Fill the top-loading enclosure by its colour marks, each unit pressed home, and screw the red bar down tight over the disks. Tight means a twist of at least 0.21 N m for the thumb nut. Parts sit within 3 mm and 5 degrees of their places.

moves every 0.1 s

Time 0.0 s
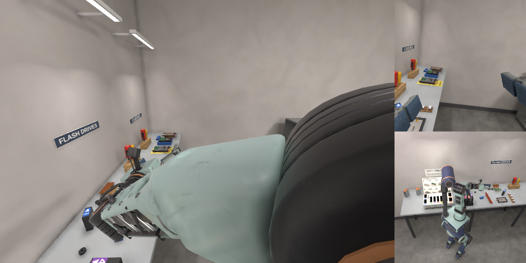C520 R468567371505507600591458498138e524513260 E462520

hold
E500495
E500482
E500462
E500438
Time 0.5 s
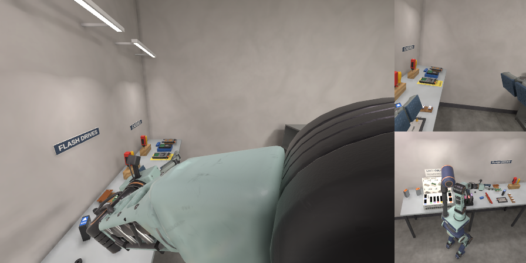C516 R468569371505507600591458498138e524515260 E462516

E506421
E548441
E594467
E633488
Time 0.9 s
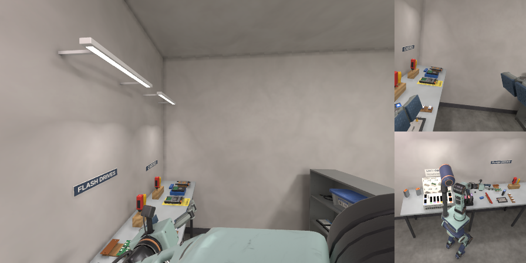C501 R492575376521507597589458483138e530521257 E472501

E655496
E668499
E677500
E681500
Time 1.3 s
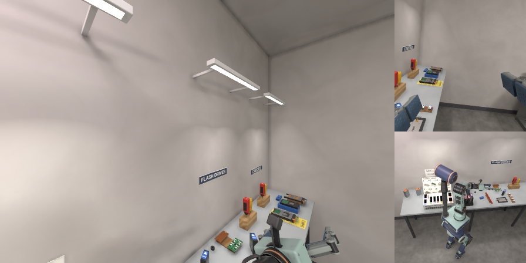C500 R592575347580507560557458429138e543521233 E513500

E680500
E638539
E582589
E535625
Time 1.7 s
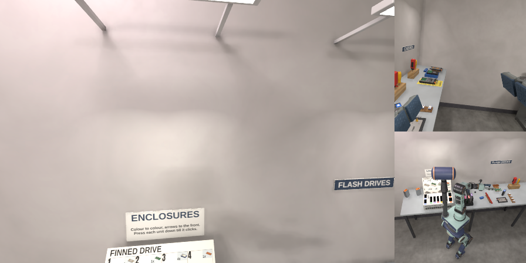C508 R646572270600507500503458409138e538518208 E549508

E511634
E503624
E501607
E500585
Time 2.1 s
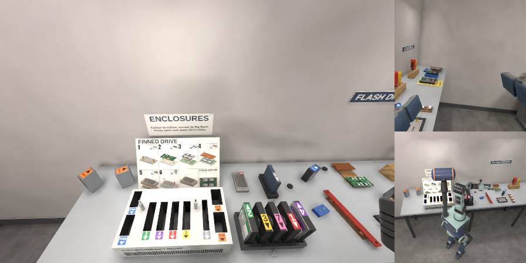C540 R647559265600507496499458409138e537505207 E552540

E500562
E500537
hold
hold
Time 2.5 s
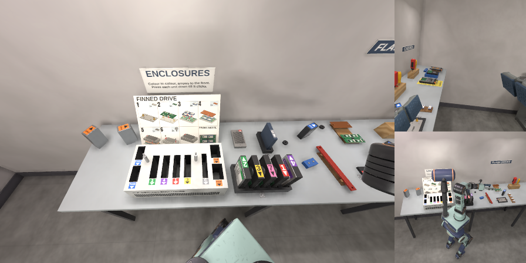C552 R647555267600507496499458409138e537500210 E552552

hold
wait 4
B500499501
B501497504
B502494508
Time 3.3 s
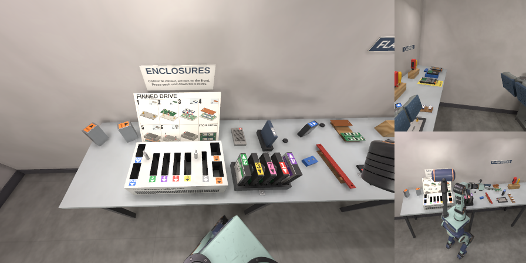C553 R647554267600507496499458409138e537500210 E552553

B502491511
B503488515
B504486518
B505483521
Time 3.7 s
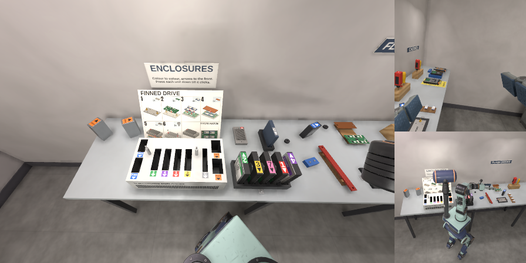C553 R647554267600507496499458409138e537500210 E552553

B505481524
B506479527
B506477530
B507474533
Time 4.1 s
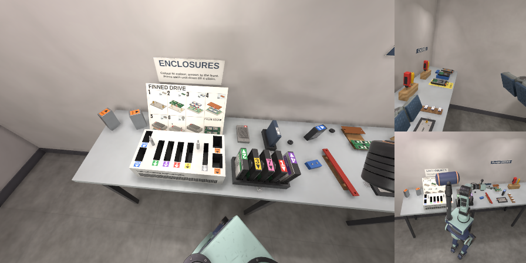C553 R647554267600507496499458409138e537500210 E552553

B508472535
B509471537
B509469540
B509468542
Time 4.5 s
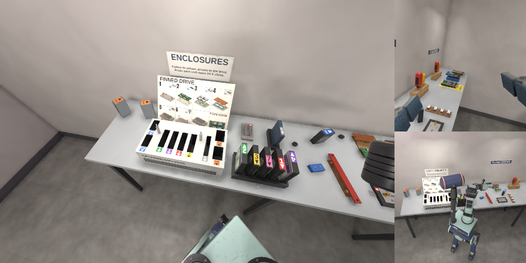C553 R647554267600507496499458409138e537500210 E552553

B510466544
B510465545
B511463547
B511463547
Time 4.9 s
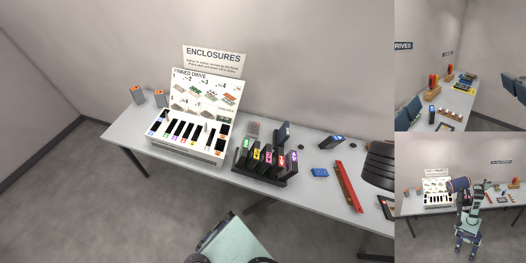C553 R647554267600507496499458409138e537500210 E552553

B511462548
B511461550
B512461550
B512461550
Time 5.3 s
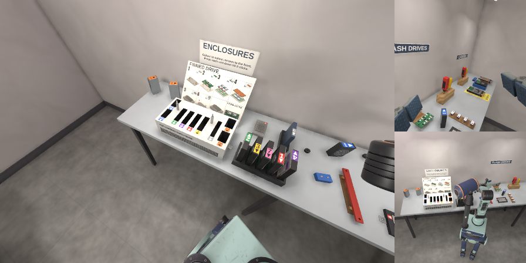C553 R647554267600507496499458409138e538500210 E552553

B512461550
B511462550
B511462549
B511463547
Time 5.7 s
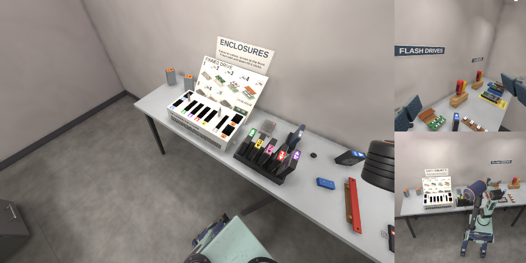C553 R647554267600507496499458409138e537500210 E552553

B511463547
B510465545
B510466544
B510467542
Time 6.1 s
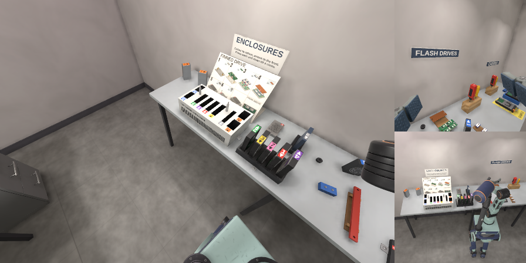C553 R647554267600507496499458409138e537500210 E552553

B510468541
B509470538
B508472536
B507474533
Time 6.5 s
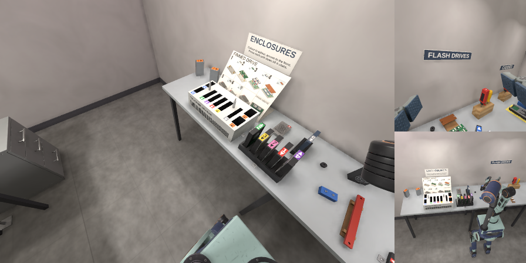C553 R647554267600507496499458409138e537500210 E552553

B506476531
B506478528
B506480526
B505483522
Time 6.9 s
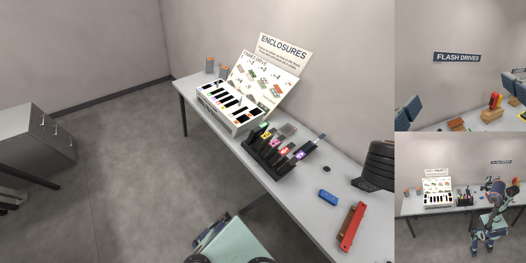C553 R647554267600507496499458409138e537500210 E552553

B504485519
B503487516
B502490513
B502493509
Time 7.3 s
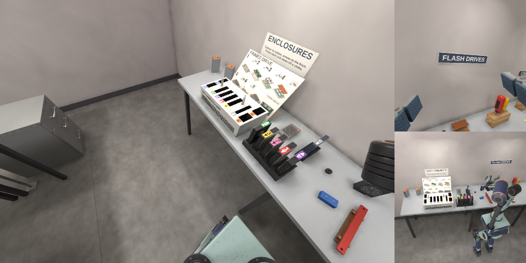C553 R647555267600507496499458409138e537500210 E552553

B501496505
hold
hold
hold
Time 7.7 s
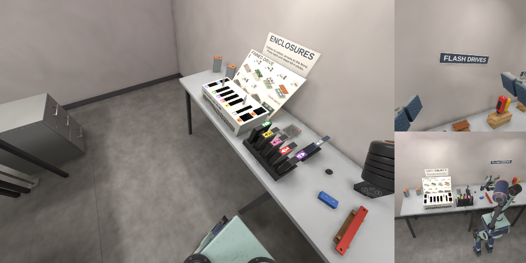C553 R647554267600507496499458409138e537500210 E552553

hold
E498500
E482500
E452500
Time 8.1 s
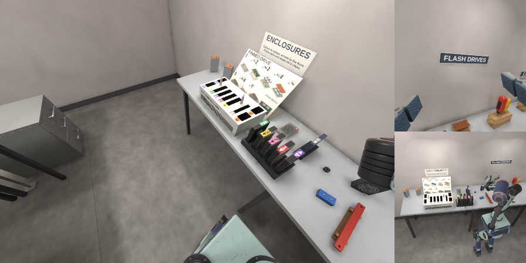C553 R646554273600507500503458409138e538500211 E549553

E418500
E392500
E384500
E393500
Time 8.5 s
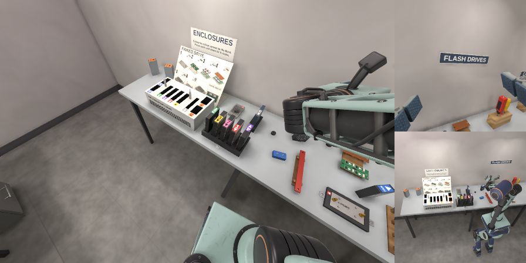C553 R613554330590507543542458419138e543500228 E524553

E419500
hold
hold
hold
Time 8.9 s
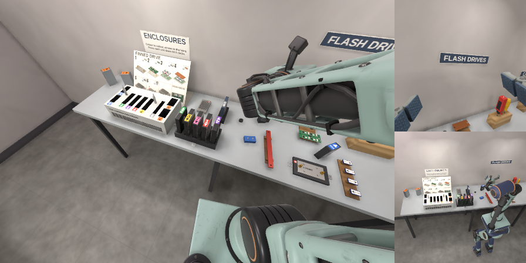C553 R589554352579507561558458430138e543500236 E511553

hold
hold
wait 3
R500502501501500502500
R499505502503501507500
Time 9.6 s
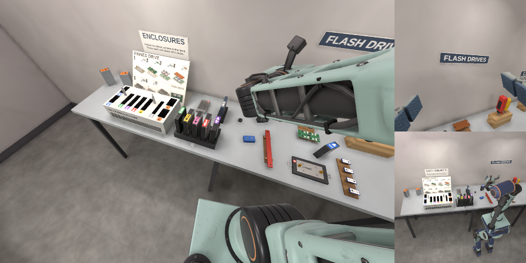C553 R589555352578508562559459430138e543500237 E511553

R498508504506502513500
R497512505510503518500
R496515507513505524500
R497516509515509528500
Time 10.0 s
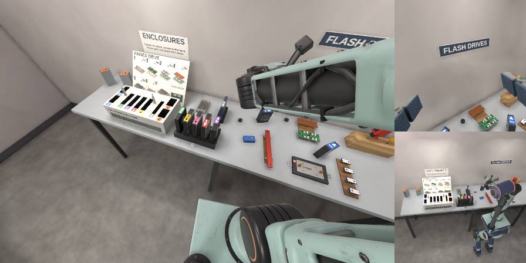C553 R588560354578520560562487423138e543500238 E511553

R502516510517514531500
R511517510521520533500
R523517508523527532500
R534517505524535532500
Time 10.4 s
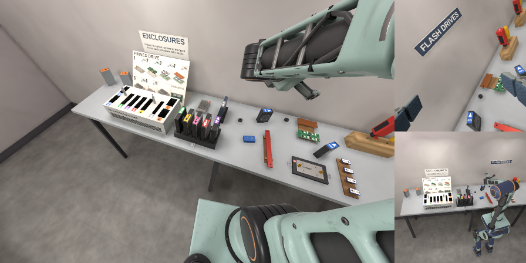C553 R592567359579542546531538413138e542499248 E511553

R545518499524541529500
R551520492522543524500
R552523487520544522500e515506542
R550526485520545521500e525509540
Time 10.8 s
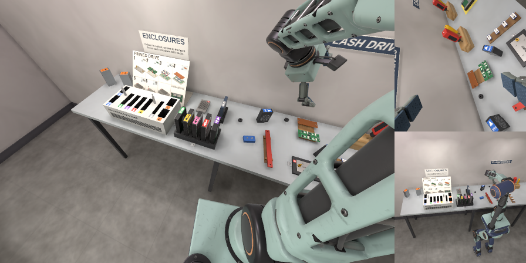C553 R613575356577563513459563434138e545500266 E511553

R551530482522549521500e533512539
R547531484520547519500e535514534
R540529484519545517500e537515528
R538529485518544516500e541517521
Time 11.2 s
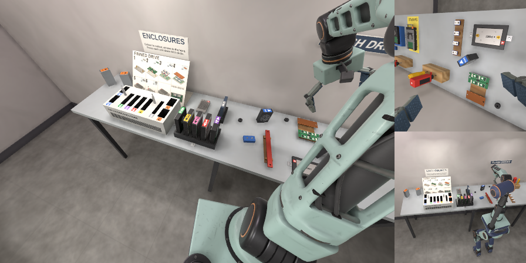C553 R633588349553584487416553504138e560507282 E511553

R536528487517542515500e542518515
R534524488516539514500e541519509
R531521489515536513500e539519504
R528518491513532511500e536518500
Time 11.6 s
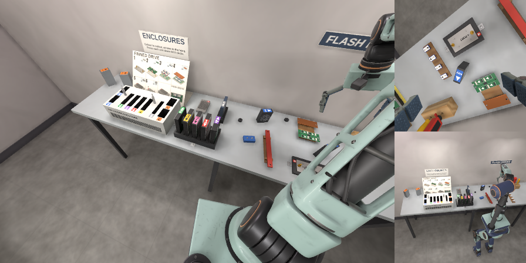C553 R648599344523596486428526564138e578515287 E511553

R526514492511529510500e533517498
R523511492510525509500e528515496
R520509493509520508500e523513494
R515506495507515506500e517510495
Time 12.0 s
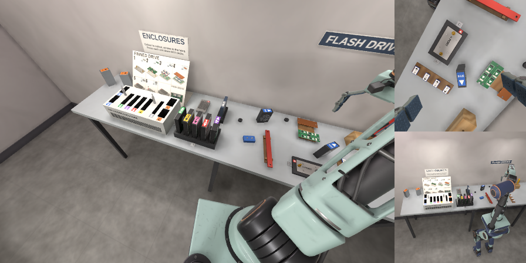C553 R659605341504600496456505590138e591522286 E511553

R510504497504510503500e511506496
R506502498502505502500
hold
R500500499500500500500
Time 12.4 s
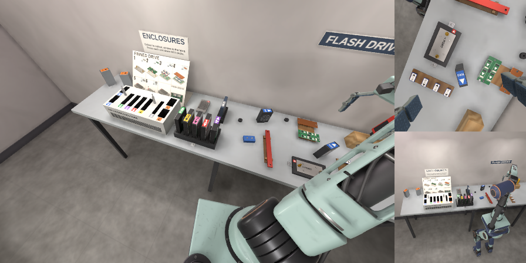C553 R662606340500600500465500594138e595525284 E511553

hold
hold
R500495500500500500491
R500491500500500500471
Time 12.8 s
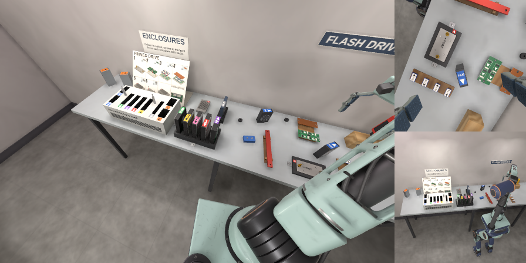C553 R662605340500600500465500594138e595524284 E511553

R500493500
R500498500500500500460
R501501500500500500467
R500504500500500499460
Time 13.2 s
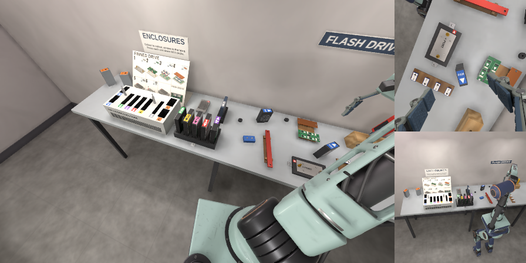C553 R662603340500600500465500594092e595524284 E511553

R500509500500500499470
R500514500500500500475
R500524500
R500533500
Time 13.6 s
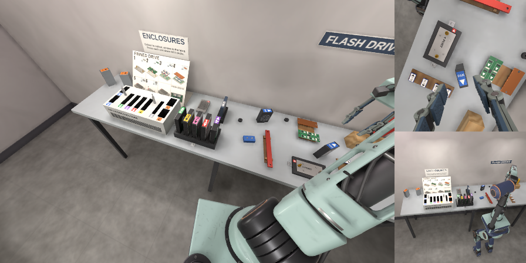C553 R662610340500600500465500594052e595525285 E511553

R500540500
R500540500
R500532500
R500521500
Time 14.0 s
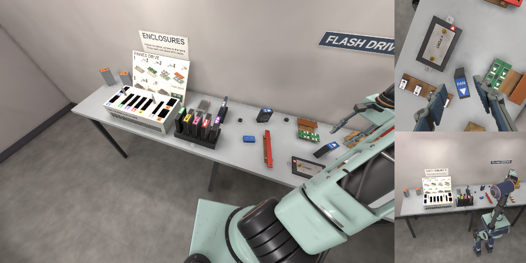C553 R662626340500600500465500594052e598528286 E511553

R500510500
R500503500
hold
hold
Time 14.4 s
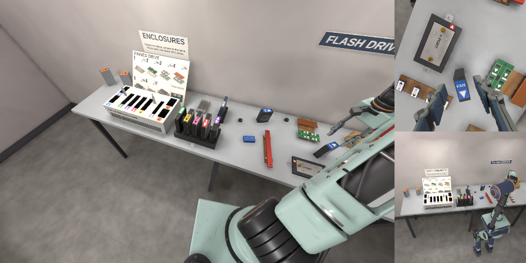C553 R662629340500600500465500594052e599529287 E511553

R509506502500501500500
R519513504500502500500
R521515504
R517511503500501500500
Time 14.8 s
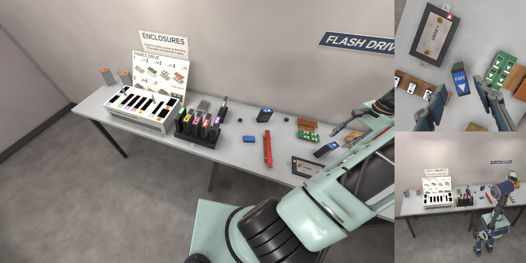C553 R669634341500600500467500594052e603535289 E511553

R509505501
hold
R500500500
hold
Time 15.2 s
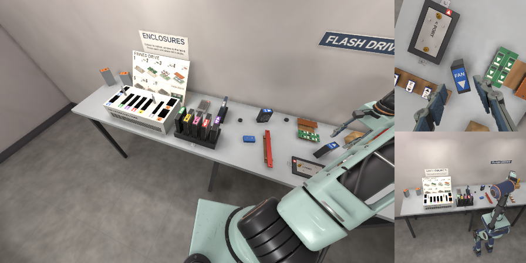C553 R671635341500600500468500595052e605538290 E511553

R500502500
R500511500
R500522500
R501526501
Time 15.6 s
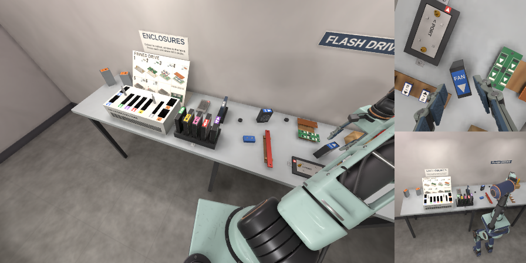C553 R671641341500600500468500595052e606539291 E511553

R501523500
R500520500
R500516500
R500510500
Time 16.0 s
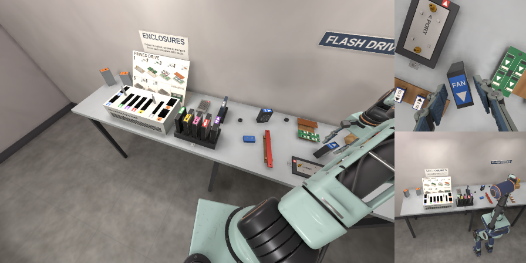C553 R671650341500600500468500595052e608543292 E511553

R500503500
hold
R500500500500500500460
R500500500500500500460
R500500500500500500460
